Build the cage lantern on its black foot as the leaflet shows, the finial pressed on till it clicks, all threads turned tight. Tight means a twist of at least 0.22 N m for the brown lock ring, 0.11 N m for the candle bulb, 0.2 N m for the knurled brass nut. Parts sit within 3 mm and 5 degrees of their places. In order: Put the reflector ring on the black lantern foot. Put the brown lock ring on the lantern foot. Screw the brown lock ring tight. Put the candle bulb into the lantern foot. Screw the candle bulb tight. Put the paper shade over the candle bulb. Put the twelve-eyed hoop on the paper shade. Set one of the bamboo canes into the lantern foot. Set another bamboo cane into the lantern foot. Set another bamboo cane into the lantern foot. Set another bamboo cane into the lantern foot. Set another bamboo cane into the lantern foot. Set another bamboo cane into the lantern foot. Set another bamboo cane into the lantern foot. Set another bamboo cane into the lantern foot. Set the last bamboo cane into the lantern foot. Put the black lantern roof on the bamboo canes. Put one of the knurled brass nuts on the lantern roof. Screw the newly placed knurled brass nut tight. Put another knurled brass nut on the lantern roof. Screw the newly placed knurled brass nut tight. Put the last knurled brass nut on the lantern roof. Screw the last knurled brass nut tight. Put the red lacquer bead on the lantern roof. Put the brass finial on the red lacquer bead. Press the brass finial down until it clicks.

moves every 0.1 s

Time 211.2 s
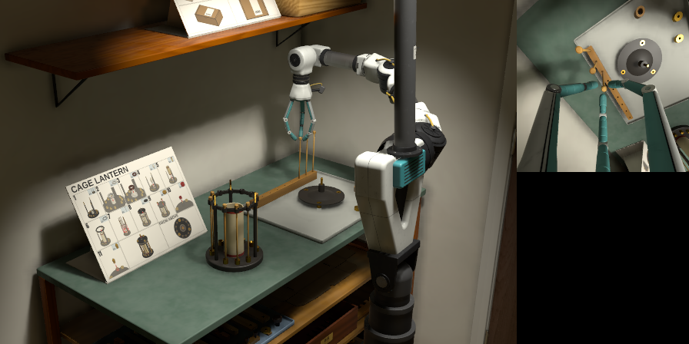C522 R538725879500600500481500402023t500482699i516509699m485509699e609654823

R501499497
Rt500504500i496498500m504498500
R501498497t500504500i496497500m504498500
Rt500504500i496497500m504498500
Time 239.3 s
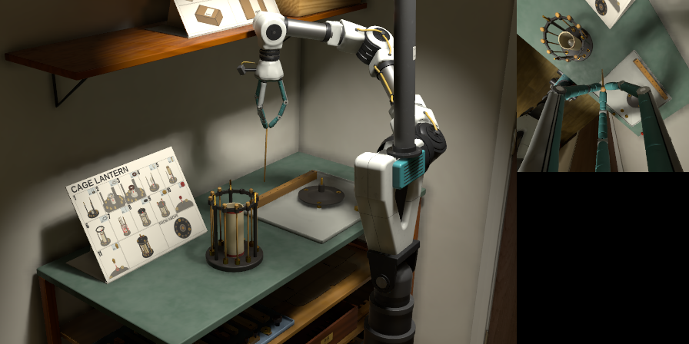C522 R505677776497600504542498591006t500491699i509505699m492505699e588624805

R461469446
R465481450e462485466
R473496460e472492476
R483510475501500501500
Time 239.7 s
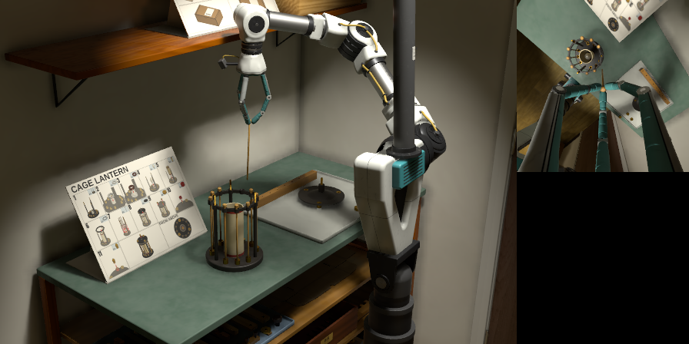C522 R494669761497600504542498591006t500491699i509505699m492505699e574618793

R492515488
R498512496500500501500t500511496i481491491m518490492
hold
hold
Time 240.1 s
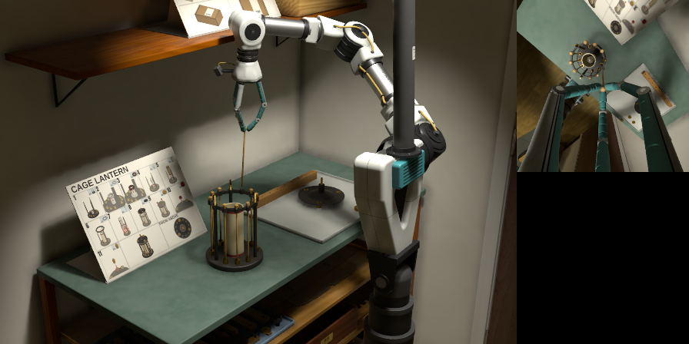C522 R491673757496600504542498591006t500490699i508506699m492505700e572619793

hold
R499504499
R499508500
R499512500500501499500
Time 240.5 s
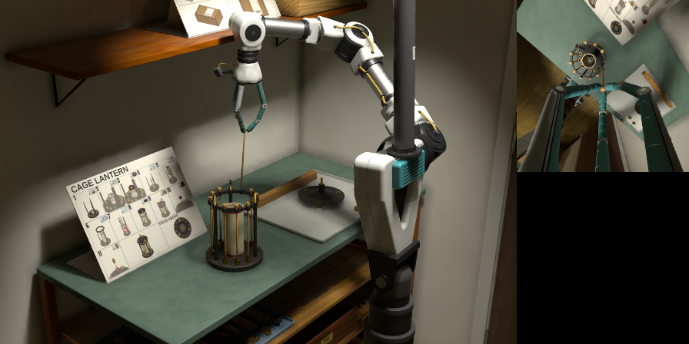C522 R491675757496600504542498591006t500490699i508506699m492505700e572620794

R499512499i483490492m518491492
R500509498
hold
hold
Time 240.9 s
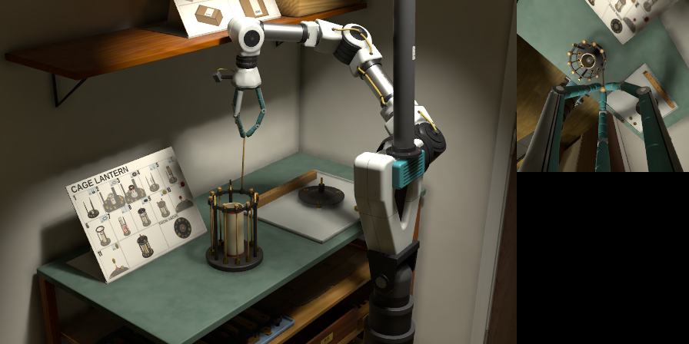C522 R491678757497600504542498591006t500490699i509506699m492505699e571621794

hold
hold
hold
R499509499
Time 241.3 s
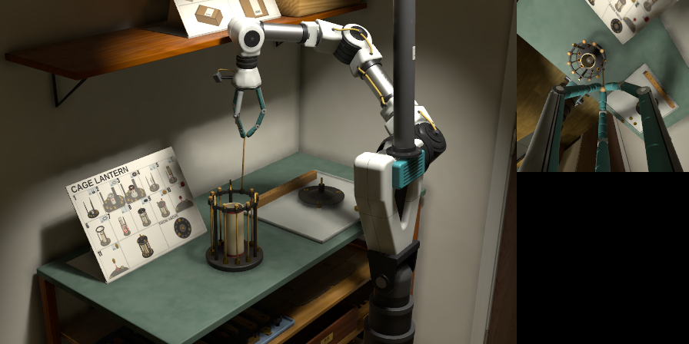C522 R491678757497600504542498591006t500490699i509506699m492505699e571621794

R499520499
R498535500
R497545501
R497551502499499499500e493521512
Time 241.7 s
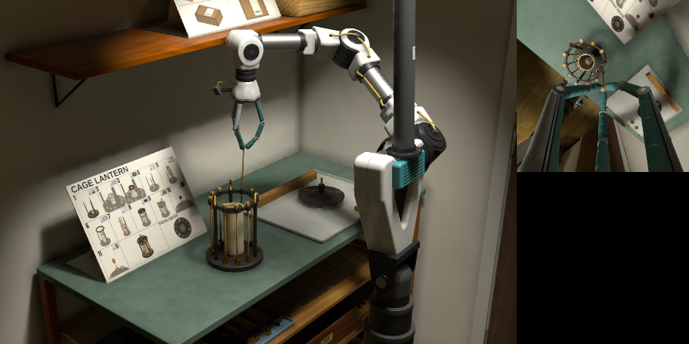C522 R490690758497600504542498591006t500490699i509506699m492505699e570625797

R496553502499500498500
R495553502498500497500
R495551501498500496500
R496545502498500497500
